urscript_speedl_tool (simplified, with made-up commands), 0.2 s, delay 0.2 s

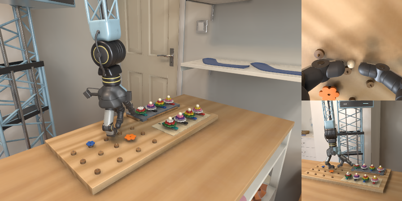R -128 338 659, 1 100 6, 18 -7 98, 21, tips 0 -23 158, 30 125 157, 0 21 160, -30 125 157. Camera 373, 0 32 95, 100 1 0

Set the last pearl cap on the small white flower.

speedl(in_tool([0.000, 0.000, 0.000, 0.00, 0.00, 0.00]), a=5)
rq_move(219)
set_thumb([0.000, 0.000, 0.000])
set_index([0.000, 0.000, 0.000])
set_middle([0.000, 0.000, 0.000])
set_ring([0.000, 0.000, 0.000])
